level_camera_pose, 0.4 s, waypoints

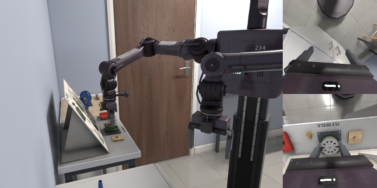R -167 436 1037, 1 100 0, 33 0 -94, 56. L 216 371 634, 0 100 0, 81 0 -59, 110. Base. Camera 486, -1 27 96, 100 2 0
R458609509501600500533500406056 L554593409500600500581500441110 B500500500

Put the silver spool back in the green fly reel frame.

R458611509501600500533500406046
